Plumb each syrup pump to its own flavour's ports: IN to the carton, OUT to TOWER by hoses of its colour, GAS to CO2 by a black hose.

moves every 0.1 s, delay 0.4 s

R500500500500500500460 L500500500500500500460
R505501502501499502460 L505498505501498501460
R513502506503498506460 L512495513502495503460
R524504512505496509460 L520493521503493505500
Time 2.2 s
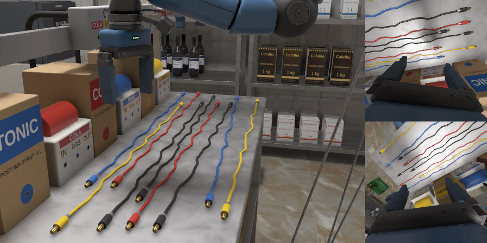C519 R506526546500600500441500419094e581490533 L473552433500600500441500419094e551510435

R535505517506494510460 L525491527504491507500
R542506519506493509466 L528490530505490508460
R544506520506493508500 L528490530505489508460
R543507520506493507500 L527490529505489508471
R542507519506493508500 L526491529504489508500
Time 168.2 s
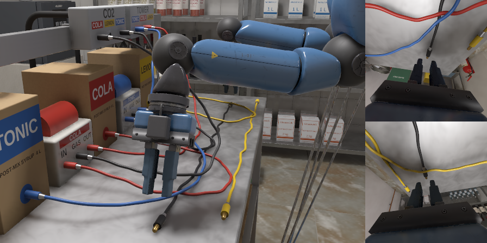C519 R542582566511591541404500527022e613531525 L491584386489591459596500473022e577531422

R500511500 L500505500
R500508500
R500504500
R499502499
R497501492
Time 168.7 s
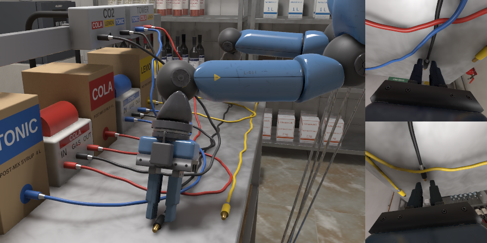C519 R543591572512591541404500527022e613531525 L491593386488591459596500472022e577531422

R496500484
R495499481
R495499482
R497500489
hold
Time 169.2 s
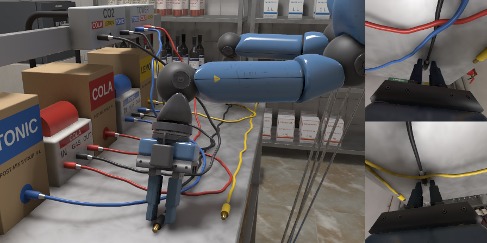C519 R542593569511591541404500527022e613531525 L491593386488591459596500472022e577531422

R500500500
hold
R500500500500500500479 L500500500500500500479
hold
hold
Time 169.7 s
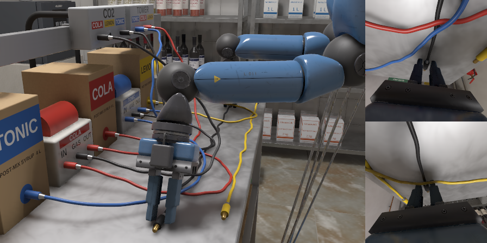C519 R541593563511591541404500527022e613531526 L491593386488591459596500472022e577531422

hold
hold
hold
hold
hold
R504488499500499500500 L506487499499501498500
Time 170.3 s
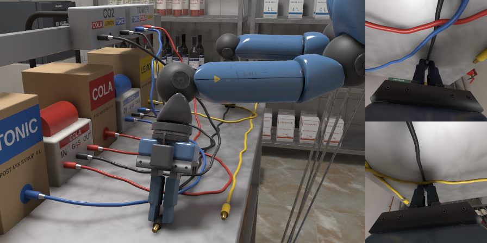C519 R541593563511591541404500527012e612531526 L491593386488591459596500472012e577531422

R510476497500497500500 L513473497499502495500
R519469494500496500500 L524465495497504492500
R526466492500494500500 L535462492496506488500
R533469490500492500500 L541465490495507486500
R537474489500491499500 L543470490494508485500
R534475486500489499500 L540474495496509484500
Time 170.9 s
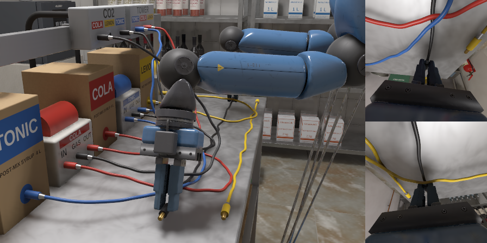C519 R545584562510591541403500523012e619530525 L497583385493590458595493469012e580531423

R527473481500487500500 L533475502498511485500
R510471477500485500500 L522472513500513491500
R492471475500483499500 L512470524502515498500
R476476479501482499500 L500472530503516503500
R466482487501482500500 L488475531503516507500
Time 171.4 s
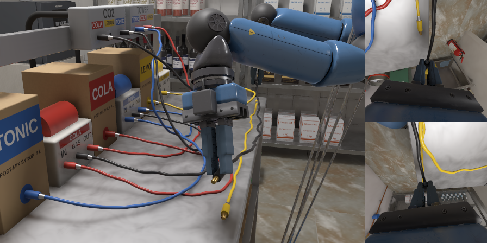C519 R563568554501591542400499504012e641524525 L518566383509587451582466454012e590530425

R461491499501483500500 L476479528503515509500
R459500511502483501500 L468483524502515510500
R458508521503483502500 L460485524502516508500
R458513528504483502500 L457484527503517506500
R458515531504483503500 L463483532503517505500
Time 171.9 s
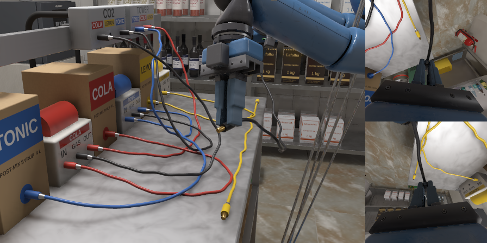C519 R550556546487590542405500470012e633527530 L516551398489589455567473431012e597529422

R460515531504484503500 L472482537503518504500
R465514530504483503500 L480480541504518503500
R471511529503482503500 L485479543504518503500
R479508527503483504500 L488479544504518503500
R486506524503483504500 L489479544504518503500
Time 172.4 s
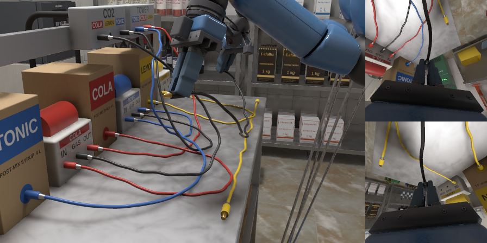C519 R527563560471587541419500442012e621530525 L496542414466588467544484412012e584531422

R492504522503483504500 L489479544504518504500
R497503521502483504500 L490479544505518504500
R500502520502482504500 L490480543505517504500
R499502520503482504500 L489480542505517504500
R492506521503484503500 L485480543505517503500
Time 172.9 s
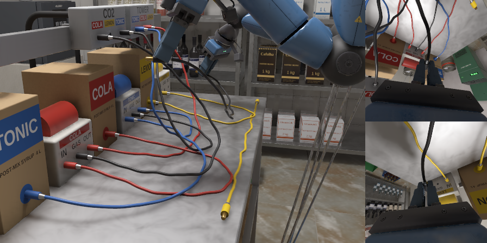C519 R516567575453582533443500418012e615530523 L488530438452587487512492401012e574531425

R483511521502486503500 L481482542505515502500
R474516518501491502500 L472487534503511501500
R469519513500496501500 L466493524501506500500
R474515507 L472497514500503498500
R483509504 L481499506499501497500
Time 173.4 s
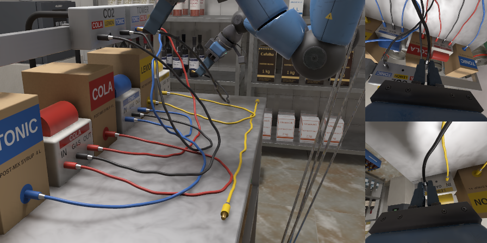C519 R512571586439577518471500404012e609531524 L480519462446584511480501402012e561529432

R493503501 L492499501
L500499499500500499500
L502499499
hold
hold
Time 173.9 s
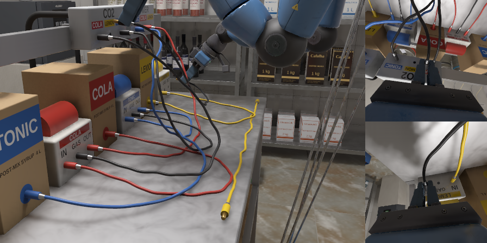C519 R500578591438577516474500403012e600531532 L467518470450585515474501403012e548524437

hold
hold
hold
hold
hold
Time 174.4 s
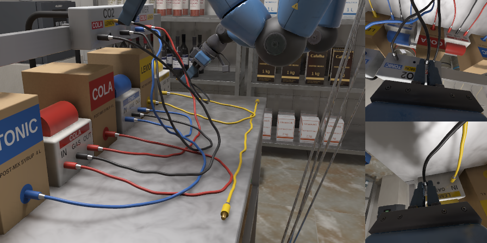C519 R500578590438577516474500403012e600531532 L468518470450586515474502403012e548524437

hold
hold
hold
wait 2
R494505493498499493500
R488510486497499486500
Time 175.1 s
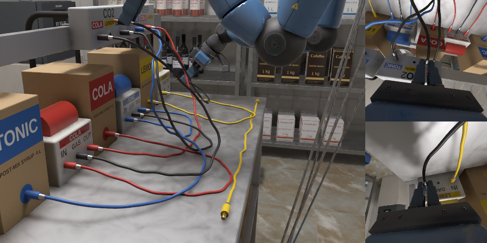C519 R500578590438577516474500403012e600531532 L468518470450586515474502403012e548524437

R486511483496500484500
R487510484496500485500
R488507490497500490500
R489504496
R490503501
R489502503
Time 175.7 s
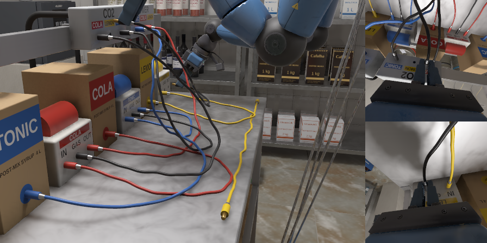C519 R496582584454588512475500403012e590529536 L468518470450586515474502403012e548524437

R489500503501500501500
R489498503501500502500
R491497503
hold
hold
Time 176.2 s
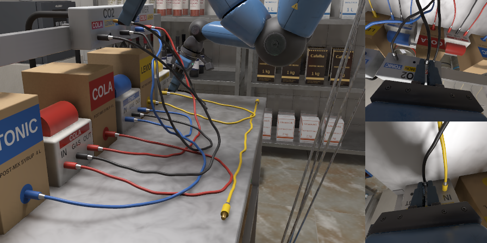C519 R489584583459591511475500403012e583527539 L468518470450585515474502403012e548524437

hold
R491497503501500503500
R487497504
R485497504501500504500
R484496505
R484496505502500504500
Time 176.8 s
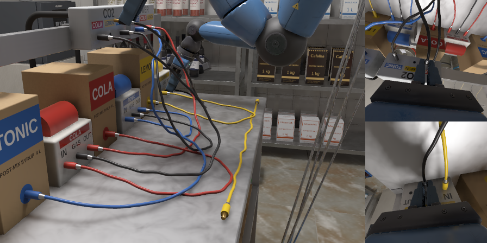C519 R488584584460591511475500403012e582527540 L468517470450585515474502403012e548524437

R484496505502500505500
hold
hold
hold
R490497503501500503500
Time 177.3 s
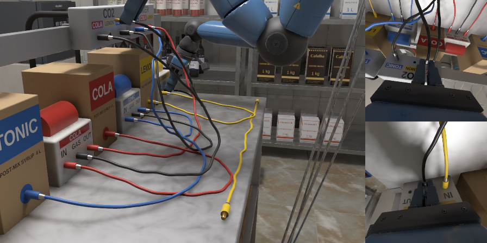C519 R487584584460591511475500403012e580526541 L469517470450585515474502403012e548524437

R495498502501500502500
R499499500500500501500
R501500499500500500500
R500500499
R499500499
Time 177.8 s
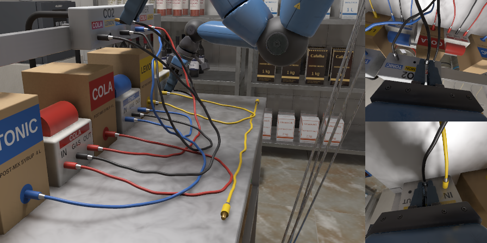C519 R487584584460591511475500403012e581527540 L468517470450585515474502403012e548524437

hold
hold
hold
R500500500500500501510 L499506508499500497500
R500500500500500501509 L499513517497500494500
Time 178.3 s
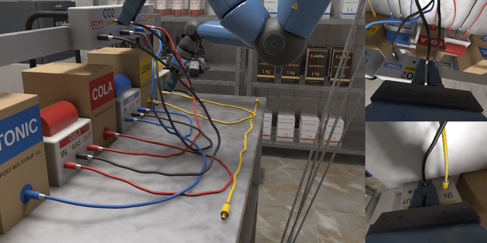C519 R487584584460591511475500403012e581527540 L468518470450585515474502403012e548524437

L499515520497500494500
L498513520498500494500
L495509514
L491505508
L490503504500500500500
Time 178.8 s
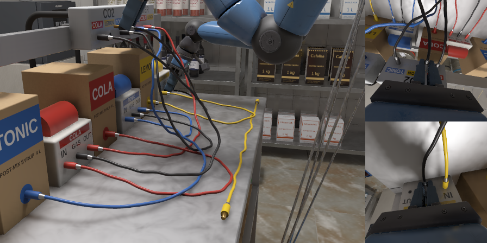C519 R487584584459591511475500403016e581527540 L467522476456589512475500403012e546523440

L490502503
L489501503500500501500
L489500502
R499500500 L491500502
L493500501501500502500
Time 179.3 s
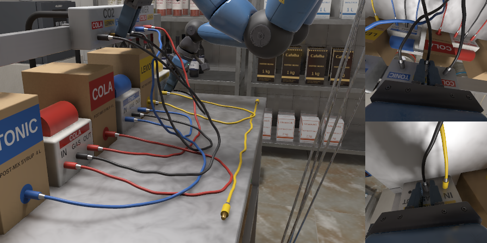C519 R487584584459591511475500403021e581527540 L463526481459591511475500403012e542521443

hold
hold
hold
hold
R498502501
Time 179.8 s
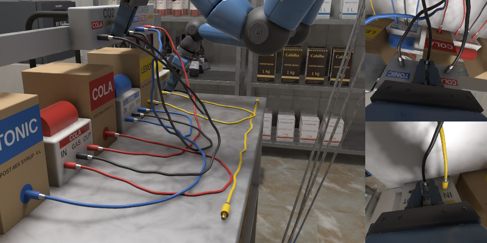C519 R487584584459590511475500403021e581527540 L461526481459591511474500403012e541520443

R497502501
R497502501
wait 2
R498501500 L488500503
L484500504501499503500
L482500505
